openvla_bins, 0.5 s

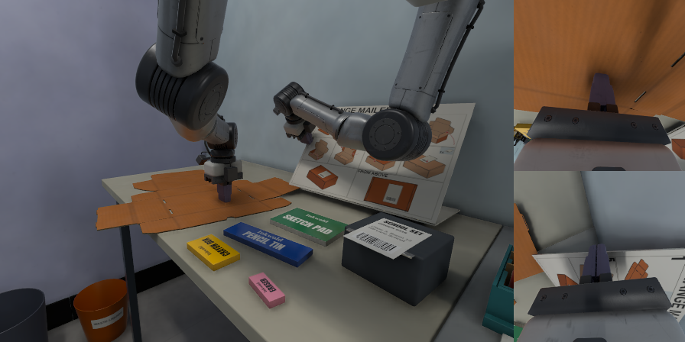R 165 -107 881, 40 59 70, 59 -75 30, 0. L -92 73 749, 0 97 24, 79 -15 59, 0. Base. Camera 260, 1 -97 -23

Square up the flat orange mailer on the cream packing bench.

128 128 128 128 128 128 14 125 130 121 128 128 128 14 128 128 128
